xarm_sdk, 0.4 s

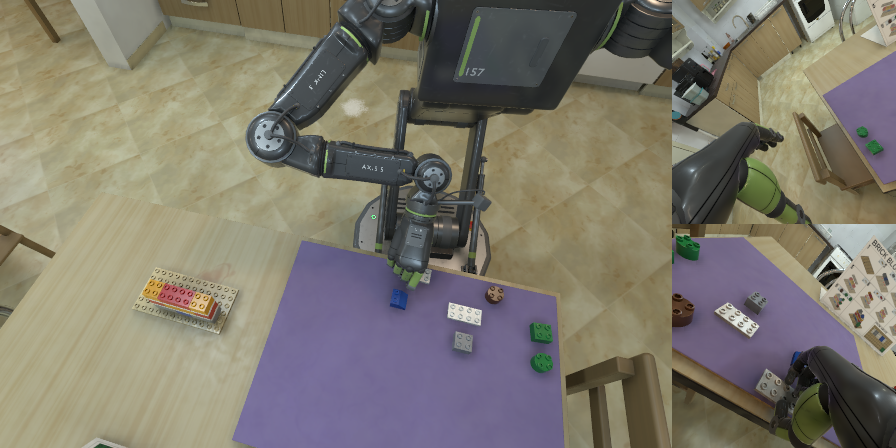R 393 -118 9, 2 -1 -100, 99 -17 2, 11, tips 17 29 105, 18 65 107, 6 43 71, -10 40 63, -21 39 57. L 446 286 304, 0 -1 -100, -100 0 0, 96, tips 15 12 123, 21 -106 124, 4 -106 125, -13 -107 122, -28 -104 102. Base. Camera 746 -231 738, -53 -7 -85, -11 99 -1
right.set_servo_cartesian([392.9, -118.0, 8.9, 178.8, 0.4, 80.5])
right.set_gripper_position(94)
right.move_thumb(17.2, 28.9, 105.4)
right.move_index(17.7, 65.4, 106.6)
right.move_middle(6.2, 43.5, 71.3)
right.move_ring(-9.7, 40.4, 63.1)
right.move_little(-21.0, 39.5, 57.3)
left.set_servo_cartesian([446.2, 285.9, 304.3, 179.9, -0.3, -90.0])
left.set_gripper_position(850)
left.move_thumb(15.0, 12.0, 123.1)
left.move_index(21.1, -105.7, 124.2)
left.move_middle(4.0, -106.2, 125.3)
left.move_ring(-12.6, -106.9, 121.5)
left.move_little(-28.1, -104.4, 102.2)
base.move(0.0, 0.0, 0.0)

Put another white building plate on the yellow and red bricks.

right.set_servo_cartesian([391.8, -119.0, 12.8, 179.1, 0.4, 80.5])
right.set_gripper_position(0)
right.move_thumb(18.3, 35.4, 103.2)
right.move_index(18.7, 57.8, 104.4)
right.move_middle(6.2, 43.5, 66.8)
right.move_ring(-9.7, 41.0, 59.8)
right.move_little(-21.0, 40.0, 54.2)
left.set_servo_cartesian([446.2, 286.0, 304.3, 179.9, -0.3, -90.0])
